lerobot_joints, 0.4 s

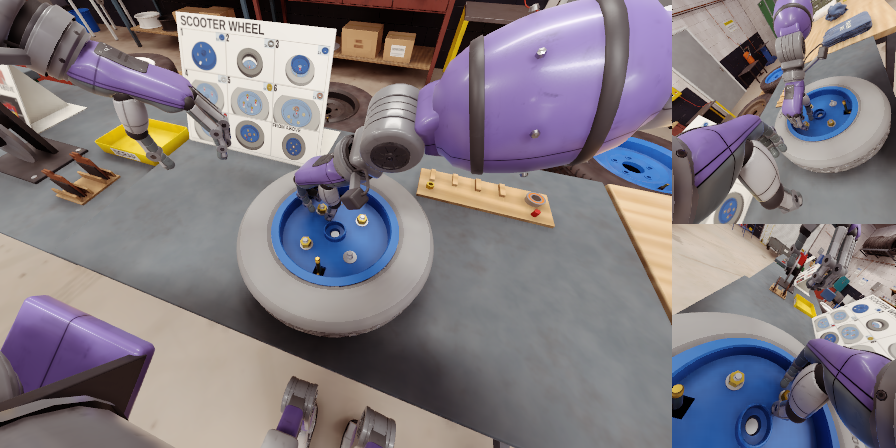R joints 140 11 -116 107 86 -29 23, 424 143 75, 1 0 -100, 22 98 0, 12, tips 14 27 125, 15 65 125, 6 44 74, -10 41 66. L joints 149 99 -96 125 112 -75 -22, 373 318 197, 0 0 -100, -64 76 0, 60, tips 15 -9 124, 21 -85 125, 4 -84 125, -12 -85 122. Torso joints 342. Base. Head 19 55. Camera 178 25 411, 55 19 -81, 33 -94 0
{"right_j1.pos": 140.3, "right_j2.pos": 10.6, "right_j3.pos": -115.8, "right_j4.pos": 106.5, "right_j5.pos": 86.0, "right_j6.pos": -28.7, "right_j7.pos": 23.5, "right_grip.pos": 13, "right_thumb_x.pos": 14.4, "right_thumb_y.pos": 27.3, "right_thumb_z.pos": 124.7, "right_index_x.pos": 15.3, "right_index_y.pos": 65.0, "right_index_z.pos": 125.3, "right_middle_x.pos": 6.4, "right_middle_y.pos": 43.9, "right_middle_z.pos": 74.1, "right_ring_x.pos": -9.7, "right_ring_y.pos": 40.6, "right_ring_z.pos": 65.5, "left_j1.pos": 148.6, "left_j2.pos": 99.1, "left_j3.pos": -95.5, "left_j4.pos": 124.8, "left_j5.pos": 112.5, "left_j6.pos": -74.6, "left_j7.pos": -22.0, "left_grip.pos": 63, "left_thumb_x.pos": 15.2, "left_thumb_y.pos": -9.3, "left_thumb_z.pos": 124.1, "left_index_x.pos": 21.0, "left_index_y.pos": -84.5, "left_index_z.pos": 125.0, "left_middle_x.pos": 3.9, "left_middle_y.pos": -84.4, "left_middle_z.pos": 125.2, "left_ring_x.pos": -12.5, "left_ring_y.pos": -84.6, "left_ring_z.pos": 121.7, "t1.pos": 341.9, "forward.pos": 0.0, "left.pos": 0.0, "turn_left.pos": 0.0, "pan.pos": 19.1, "tilt.pos": 54.5}

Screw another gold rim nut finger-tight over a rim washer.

{"right_j1.pos": 137.5, "right_j2.pos": 11.7, "right_j3.pos": -113.4, "right_j4.pos": 103.2, "right_j5.pos": 89.4, "right_j6.pos": -31.2, "right_j7.pos": 16.9, "right_grip.pos": 12, "right_thumb_x.pos": 15.4, "right_thumb_y.pos": 28.3, "right_thumb_z.pos": 124.7, "right_index_x.pos": 14.3, "right_index_y.pos": 64.6, "right_index_z.pos": 125.3, "right_middle_x.pos": 6.3, "right_middle_y.pos": 43.9, "right_middle_z.pos": 74.0, "right_ring_x.pos": -9.8, "right_ring_y.pos": 40.9, "right_ring_z.pos": 65.4, "left_j1.pos": 148.7, "left_j2.pos": 99.3, "left_j3.pos": -95.5, "left_j4.pos": 124.9, "left_j5.pos": 112.5, "left_j6.pos": -74.7, "left_j7.pos": -22.1, "left_grip.pos": 63, "left_thumb_x.pos": 15.2, "left_thumb_y.pos": -9.2, "left_thumb_z.pos": 124.0, "left_index_x.pos": 21.0, "left_index_y.pos": -84.7, "left_index_z.pos": 125.0, "left_middle_x.pos": 3.9, "left_middle_y.pos": -84.5, "left_middle_z.pos": 125.2, "left_ring_x.pos": -12.5, "left_ring_y.pos": -84.1, "left_ring_z.pos": 121.7, "t1.pos": 342.4, "forward.pos": -0.1, "left.pos": 0.1, "turn_left.pos": 0.0, "pan.pos": 19.1, "tilt.pos": 54.5}
